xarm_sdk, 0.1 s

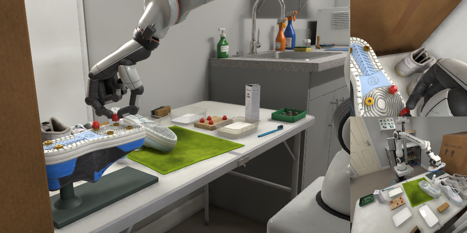R 548 270 867, 0 -1 -100, 85 53 -1, 1, tips 25 49 155, 26 81 157, 9 63 94, -14 59 84, -30 57 76. Base. Camera -112 767 1072, 66 -71 -24, -74 -67 -3
arm.set_servo_cartesian([547.8, 269.7, 866.5, -179.7, 0.2, 122.0])
arm.set_gripper_position(7)
arm.move_thumb(24.8, 49.5, 155.0)
arm.move_index(25.6, 81.0, 157.3)
arm.move_middle(9.3, 62.6, 93.9)
arm.move_ring(-13.7, 59.4, 84.0)
arm.move_little(-30.3, 57.4, 76.0)
base.move(0.0, 0.0, 0.0)

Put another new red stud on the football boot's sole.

arm.set_servo_cartesian([547.9, 268.5, 859.6, -179.6, 0.2, 120.5])
arm.set_gripper_position(0)
arm.move_thumb(24.8, 53.5, 153.0)
arm.move_index(26.6, 77.1, 155.3)
arm.move_middle(9.3, 62.8, 93.5)
arm.move_ring(-14.0, 59.4, 83.3)
arm.move_little(-29.7, 57.4, 76.1)
